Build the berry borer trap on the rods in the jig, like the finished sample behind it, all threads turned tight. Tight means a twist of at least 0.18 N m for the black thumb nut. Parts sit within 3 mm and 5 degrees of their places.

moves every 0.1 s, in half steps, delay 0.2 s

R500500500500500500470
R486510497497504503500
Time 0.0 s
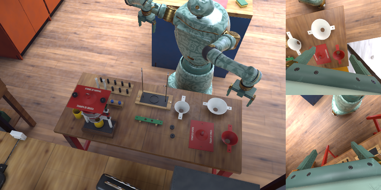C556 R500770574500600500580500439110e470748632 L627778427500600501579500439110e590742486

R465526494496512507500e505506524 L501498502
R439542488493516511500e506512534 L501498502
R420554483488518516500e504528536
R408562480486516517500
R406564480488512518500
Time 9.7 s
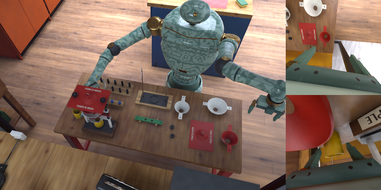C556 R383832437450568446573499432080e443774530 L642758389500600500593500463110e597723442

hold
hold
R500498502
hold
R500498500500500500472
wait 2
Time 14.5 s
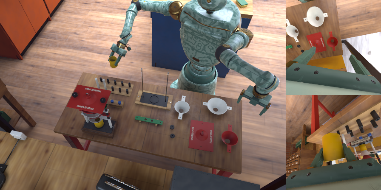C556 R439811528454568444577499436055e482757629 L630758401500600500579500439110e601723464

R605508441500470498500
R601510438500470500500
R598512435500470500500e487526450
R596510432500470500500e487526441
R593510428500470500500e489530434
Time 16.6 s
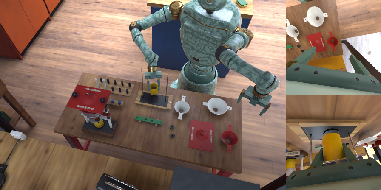C556 R512821474507568427600499509055e479772581 L630758401500600500579500439110e601723464

R502520457e512500458
R502518474e510506474
R500518490
R500514500
R501512502
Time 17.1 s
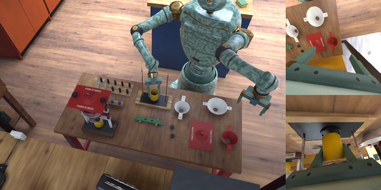C556 R512826465507568427600499509055e481773572 L630758401500600500579500439110e601723464

R500512500
R500514500
R501510502
R501506502
hold
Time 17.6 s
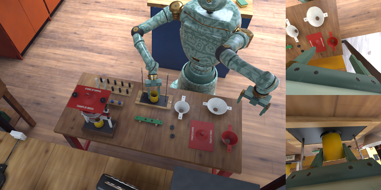C556 R512830464507568427600499508055e482775571 L630758401500600500579500439110e601723464

hold
R500504502500500500525
hold
hold
hold
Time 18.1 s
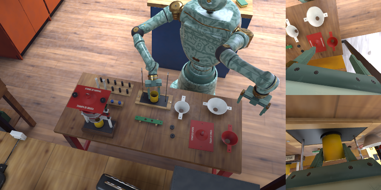C556 R512831465507568427600499509070e483776572 L630758401500600500579500439110e601723464

R501494504
R501486523
R495478546
R494474560500504498500
R491472564501508494500
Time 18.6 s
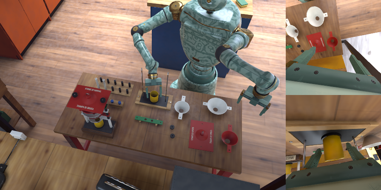C556 R512829468507568427600499508080e482775574 L630758401500600500579500439110e601722464

R482476559502514484500
R469480552501522478500
R467488542502526476500
R470492530502528474500
R472492522502528474500
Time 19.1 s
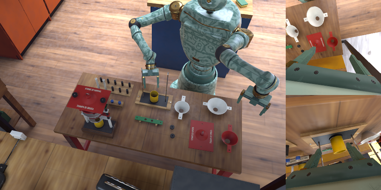C556 R506823483505568427599487495080e478772590 L630758401500600500579500439110e601722464

R470492522502528474500
R470492522500528475500
R470494522500528475500
R471494520500526475500
R471494520502526476500
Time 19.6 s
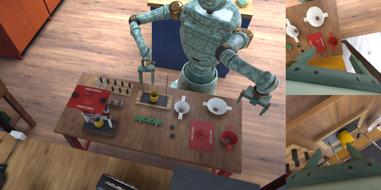C556 R498821489503568427588464470080e477772599 L630758401500600500579500439110e601722464

R471494520502528476500
R471494518500528473500
R469494517500526475500
R469494517500526475500
R470496515500528475500
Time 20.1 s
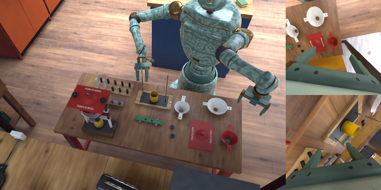C556 R490820494501568427566445449080e478771606 L630758401500600500579500439110e601722464

R470496515500528475500
R470496513500528475500
R468494513498528475500
R468494513498528475500
R468494513498526475500
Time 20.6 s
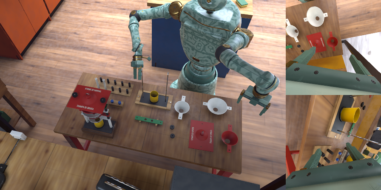C556 R482819498498568427537432436080e478770611 L630758401500600500579500439110e601723464

R469494511500526475500
R467496509500528475500
R467496509498528475500
R469496509498528475500
R467496509498528475500
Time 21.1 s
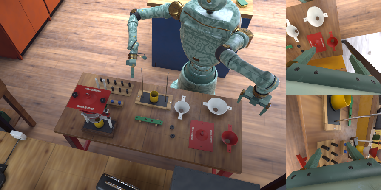C556 R473818501496568427502427432080e479770614 L630758401500600500579500439110e601722464

R468494507498526475500
R468494505498526475500
R466496504498528475500
R466496504498528475500
R466496504497528477500
